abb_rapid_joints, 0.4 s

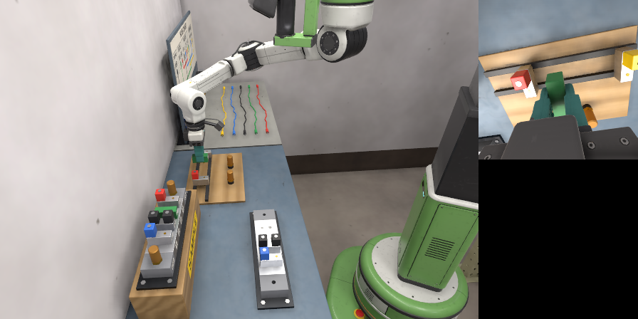R joints 26 75 -101 92 -106 80 -138, 758 188 966, 0 0 -100, 44 -90 0, 21. Torso joints 560. Base. Camera 212 954 1576, 37 -74 -56, -91 -42 -5
MoveAbsJ [26.1,74.8,-100.9,91.8,-105.8,79.8,-137.8], vmax, fine, tool0;
g_MoveTo 20.8;
Set_torso [560.5];
Set_base [0.0,0.0,0.0];

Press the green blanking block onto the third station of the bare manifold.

MoveAbsJ [21.8,76.3,-98.7,102.4,-105.2,84.6,-124.1], vmax, fine, tool0;
g_MoveTo 0.0;
Set_base [0.3,-0.1,0.0];
